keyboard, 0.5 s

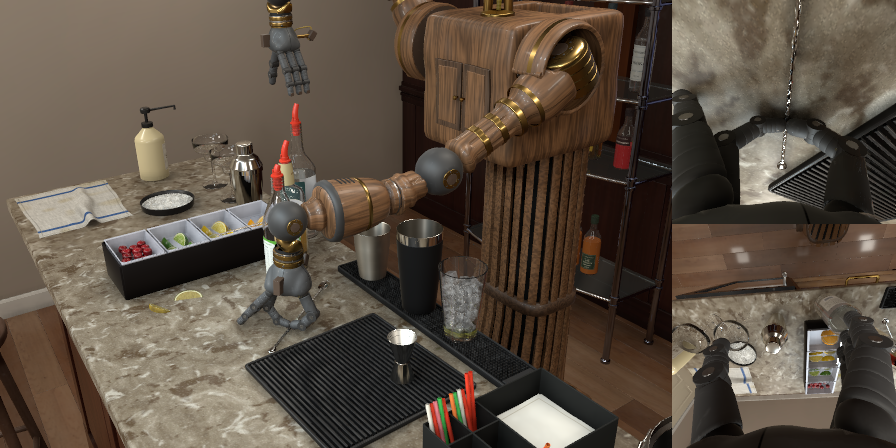R -149 404 1812, 0 100 0, 53 0 -85, 126, tips 0 -75 145, 23 74 147, 0 74 147, -23 74 147. L -123 762 1196, -5 100 -3, 93 3 -38, 0, tips 0 11 128, 23 -98 133, 0 -5 130, -23 -99 132. Camera 762, -2 41 91, 100 4 0

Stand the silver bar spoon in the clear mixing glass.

L> d1 r17 w1 thumb 0 -2 -1 middle 0 2 -1 ring 0 2 1
